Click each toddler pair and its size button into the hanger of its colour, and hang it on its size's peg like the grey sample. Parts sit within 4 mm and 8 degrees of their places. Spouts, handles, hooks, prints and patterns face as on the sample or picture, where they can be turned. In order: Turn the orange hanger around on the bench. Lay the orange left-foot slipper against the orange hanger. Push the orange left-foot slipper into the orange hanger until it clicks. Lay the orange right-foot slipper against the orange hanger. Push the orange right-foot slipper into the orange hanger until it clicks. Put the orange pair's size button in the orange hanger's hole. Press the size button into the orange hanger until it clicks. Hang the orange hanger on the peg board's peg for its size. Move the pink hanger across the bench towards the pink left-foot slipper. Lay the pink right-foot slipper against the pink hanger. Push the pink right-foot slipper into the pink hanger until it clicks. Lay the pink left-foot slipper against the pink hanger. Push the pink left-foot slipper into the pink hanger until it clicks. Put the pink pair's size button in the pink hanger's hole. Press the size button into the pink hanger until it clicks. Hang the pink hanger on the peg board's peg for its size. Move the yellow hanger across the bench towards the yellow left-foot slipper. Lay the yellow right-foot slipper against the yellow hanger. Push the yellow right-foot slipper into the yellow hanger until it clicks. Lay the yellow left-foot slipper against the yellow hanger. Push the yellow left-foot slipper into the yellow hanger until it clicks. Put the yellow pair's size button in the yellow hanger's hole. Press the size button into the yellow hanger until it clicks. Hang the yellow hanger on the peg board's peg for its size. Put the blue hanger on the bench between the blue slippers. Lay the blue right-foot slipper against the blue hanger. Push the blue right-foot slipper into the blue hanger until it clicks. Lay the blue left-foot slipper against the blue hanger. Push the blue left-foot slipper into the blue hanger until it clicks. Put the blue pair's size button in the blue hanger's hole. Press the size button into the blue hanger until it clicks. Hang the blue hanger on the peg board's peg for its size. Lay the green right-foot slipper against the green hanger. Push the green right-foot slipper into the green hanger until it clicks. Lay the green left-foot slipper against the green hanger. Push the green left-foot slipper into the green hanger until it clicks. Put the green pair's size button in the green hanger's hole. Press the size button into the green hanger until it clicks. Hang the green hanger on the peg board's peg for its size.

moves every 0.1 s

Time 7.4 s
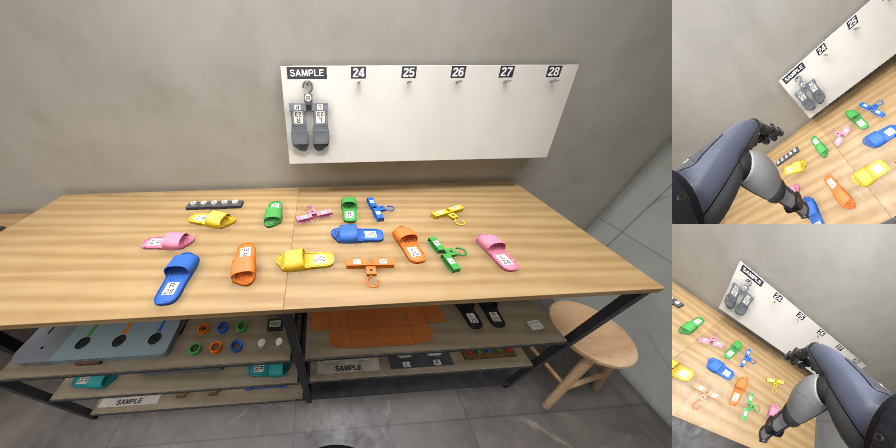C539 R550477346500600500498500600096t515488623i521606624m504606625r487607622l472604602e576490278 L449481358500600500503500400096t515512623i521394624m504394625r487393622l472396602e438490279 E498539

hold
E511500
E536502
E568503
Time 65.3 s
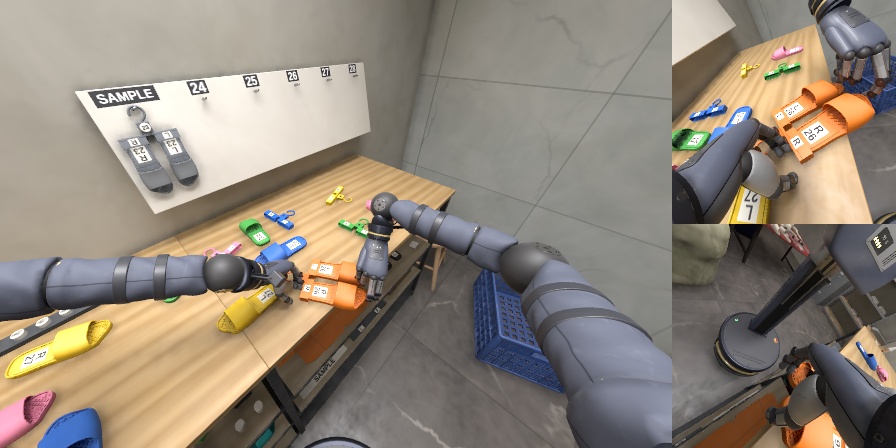C540 R525632340490599502481500402059t515510625i524583626m507583625r490540566l479539559e586578310 L472631334526596491467500405030t515476625i523431626m507431625r490460566l479461560e382558282 E494540

R485500503 Li501499500
R483500503m498501501
R481500503 Li502496500
R479500504m494500501
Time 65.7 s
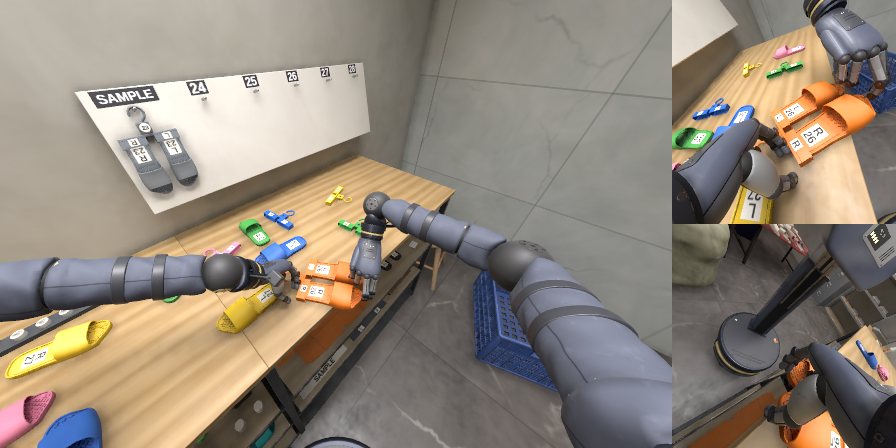C540 R521632341491600501481500402058t520511625i524583626m511584625r490540566l479539559e581579312 L470631334525596492469500405028t515476625i521435624m507431625r490460566l479461560e382557282 E494540

R477500504 L505501498499502499500i503494501
R474500504t491498500i499500500m492498501 Li504493502
R472501505t487497500m490496501 Li505492502
R469501505t486495500 Li506491502m500497501
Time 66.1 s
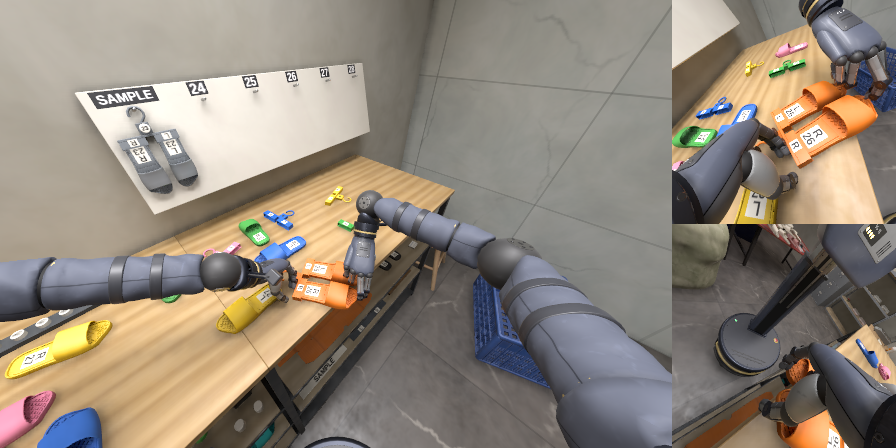C540 R517632342493600501482500402057t530514624i524583626m514588625r490540566l479539559e576579314 L468631335524597493470500405027t515476625i520435624m506431625r490460566l479461560e381557281 E494540

R471501504t482493500m487493500 Li507490503
R475501504t479492500m486491500 Li507489503
R498501502500500500500t470492499m485490499 L498502502500500499500i508488503 B500500500
Rt467491498m484489499 Li509487503
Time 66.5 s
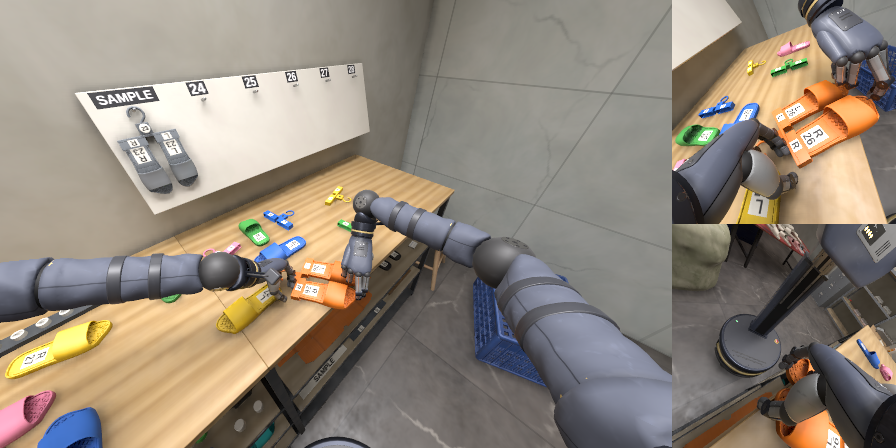C540 R518632342495600500484499401056t528515624i524583626m509587626r490540566l479539559e575579314 L466631336523597493472500404030t515476625i522433625m507429626r490460566l479461560e380557281 E494540

Rt472489498m489490499 L502502500i508489501m499499500
Rt471489497m494496499 Li507492501
Rt471488496 Lm499500500
R488500502t471487496m496503500 Li506493501
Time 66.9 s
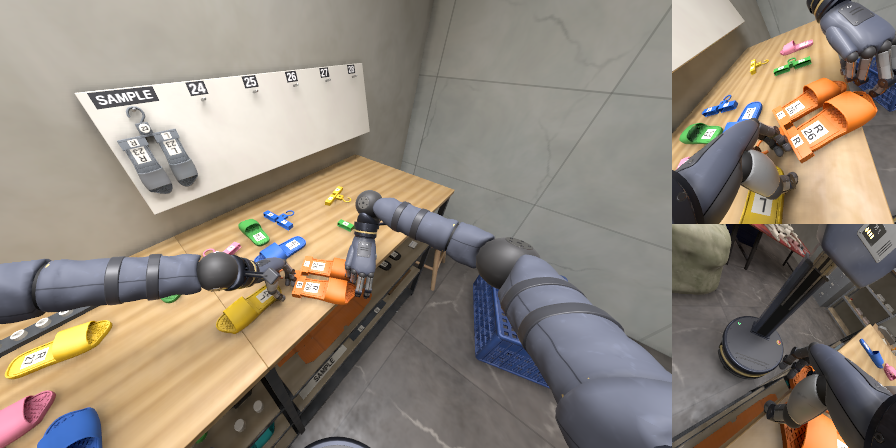C540 R519632342497600500482500402050t520515624i523583626m502576624r490540566l479539559e576579314 L465631336523597494472500404032t515476625i525429626m506429626r490460566l479461560e380557280 E494540

R492501501501501505500t472486496m497505501 Lm500501500
R497501501501501506500t473486495m498507501 Li505494500
R501501500501501506500t474486495m498507501 L505501499499502499500
R503501500501500505500t476485495m499506501 Li504496500
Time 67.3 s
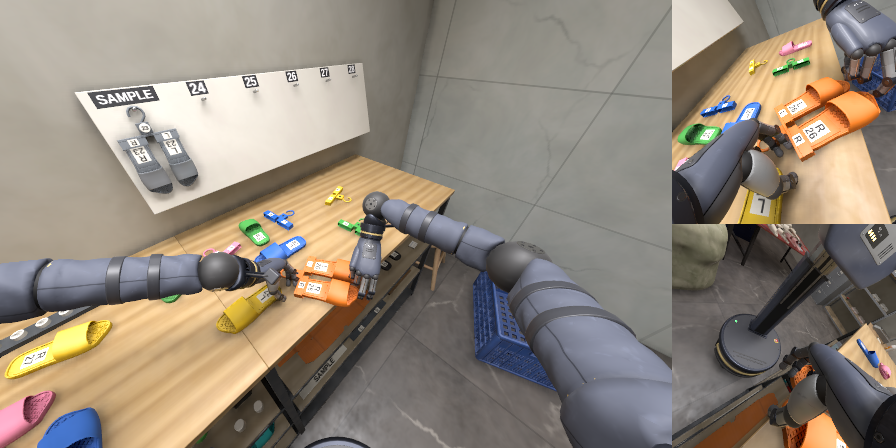C540 R522633341492600501480499402055t512512624i523583626m501581625r490540566l479539559e582580312 L467631336523597493472500404032t515476625i528427626m506430625r490460566l479461560e381557281 E494540

R504500500502500505500m500505501 L502501500i502498500m501500500
R506501498t505500501m501504500 Li501498500
R505500498500501502500t512506503 L502501499i500499500
Rt517509504m503500500 Li497502500
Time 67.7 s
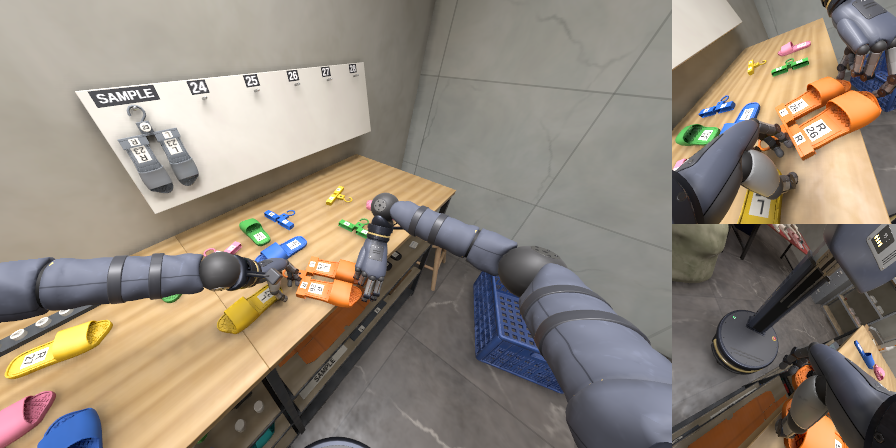C540 R524633340487599503479500402067t501503622i523583626m502586625r490540566l479539559e587580309 L468631335524597493471500404033t515476625i529426626m507431625r490460566l479461560e381557281 E494540

Rt514507502m504498500 Li497504500
Li496504500
R500497500 L499498500
R501489500 L498490500m499499501
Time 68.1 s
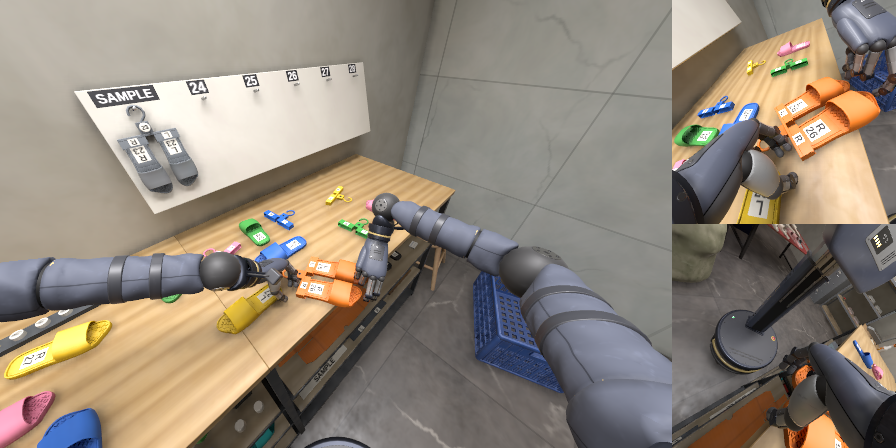C540 R524633340487599503479500402060t514509624i523583626m506584625r490540566l479539559e587580309 L468631335524597493471500404030t515476625i525430626m507431625r490460566l479461560e381557281 E494540

R502480500 L496481501
R503472499 L494474501
R503469499e505485502 L494472502
R503474499e503486503 L496476502
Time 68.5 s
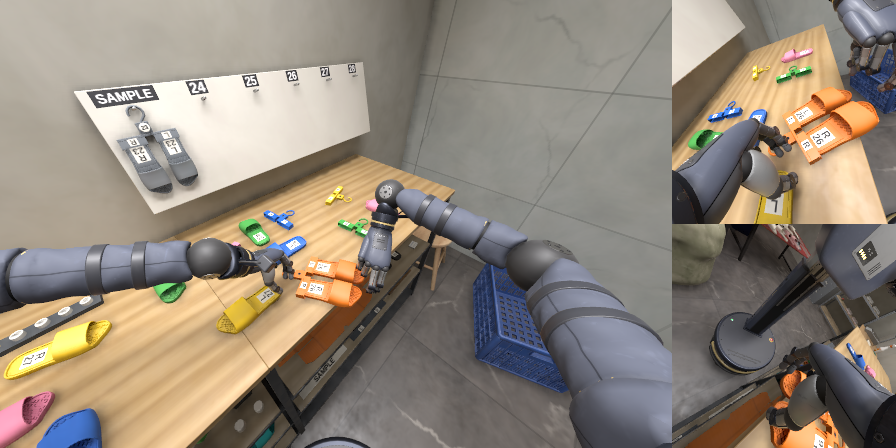C540 R525621340487599503479500402060t514509624i523583626m506584625r490540566l479539559e589575310 L465621336524597493471500404031t515476625i524430626m506430626r490460566l479461560e379551278 E494540

R502483499 L498484501
R501493500 L499493500
L499498500
hold
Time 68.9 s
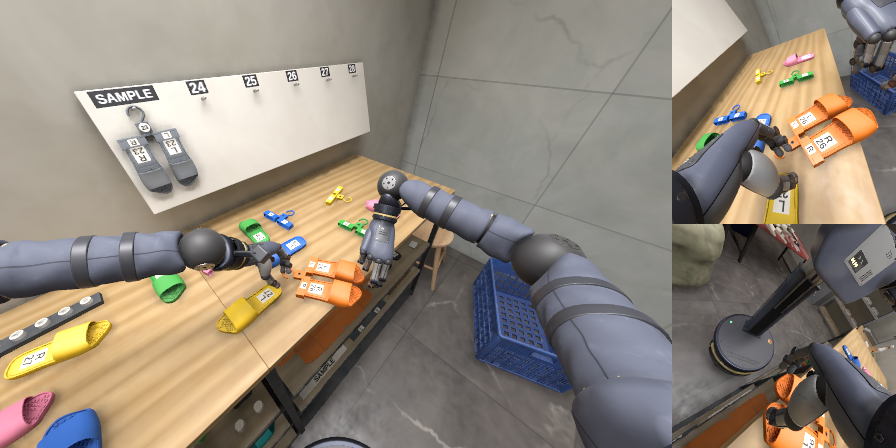C540 R526617340487599503479500402060t514509624i523583626m506584625r490540566l479539559e589573310 L465617336524597493471500404031t515476625i524430626m506430626r490460566l479461560e379549277 E494540

hold
Lm501501499
Lt500506501i499492501m500507495
Lt500517502i497483502m499521480
Lt500529500i495471500m499524464
Lt500529498i493476498m501516458
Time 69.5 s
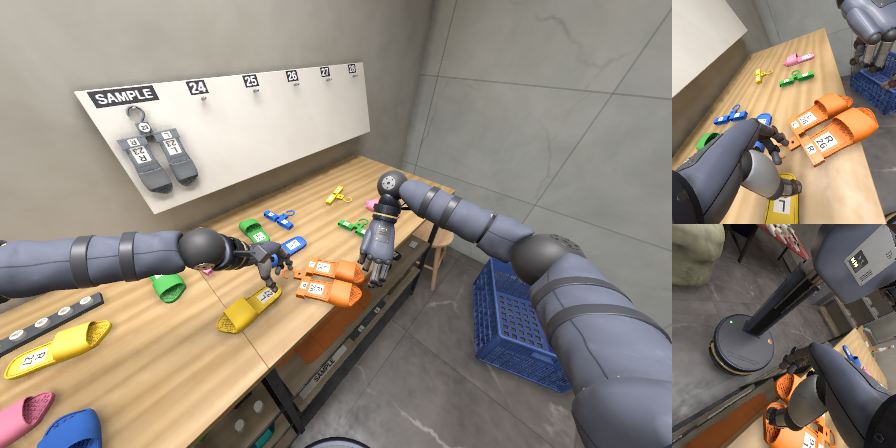C540 R526617340487599503479500402060t514509624i523583626m506584625r490540566l479539559e589573310 L465617336524597493471500404046t515492627i521411628m505451604r490460566l479461560e379549277 E494540

Lt500520496i494484496m501505471
Li496492497m501500487
Lt500503499m500500496
hold
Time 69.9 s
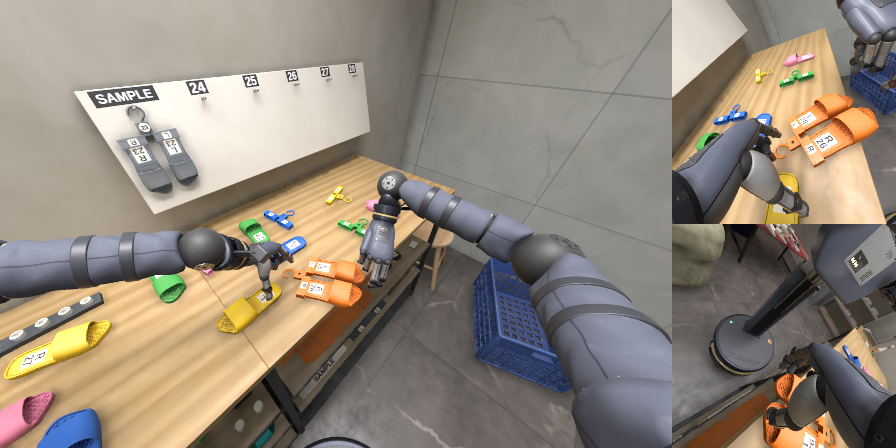C540 R526617340487599503479500402060t514509624i523583626m506584625r490540566l479539559e589573310 L465617336524597492471500404071t515512623i515395624m506456575r490460566l479461560e379549277 E494540

hold
E506500
E527500
E559500
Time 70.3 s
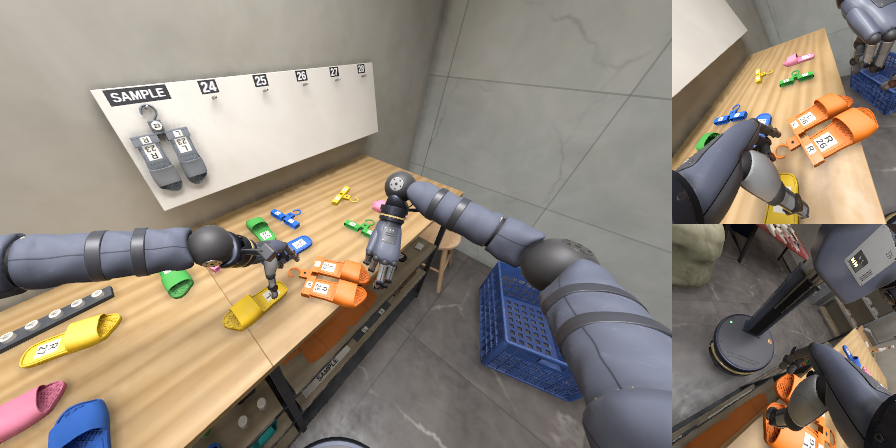C540 R533617338487599503473500404060t514509624i523583626m506584625r490540566l479539559e594573305 L471617338523597491465500406072t515512623i515394624m506456575r490460566l479461560e382549284 E498540

E593500
E619500
E630500
E625500
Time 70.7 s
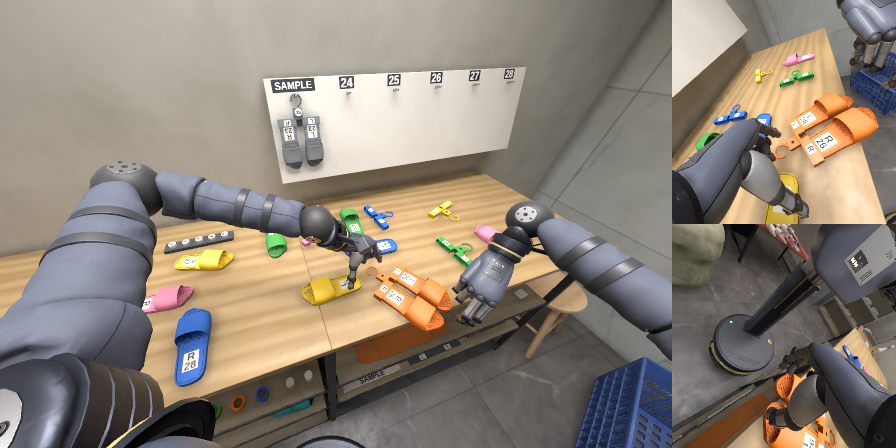C540 R575617314490599508436500423060t514509624i523583626m506584625r490540566l479539559e618573259 L520617340518597482429500429072t515512623i515394624m506456575r490460566l479461560e416549327 E522540

E604500
E571500
hold
hold
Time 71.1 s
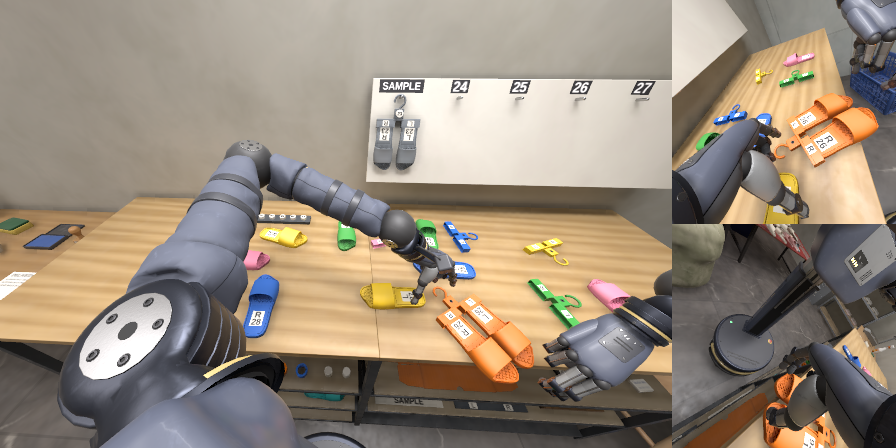C540 R603617280494599511412500452060t514509624i523583626m506584625r490540566l479539559e621573213 L560617325510597477408500460072t515512623i515394624m506456575r490460566l479461560e459549351 E543540

hold
hold
hold
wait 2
L493499506501500500500t500488502i500513502
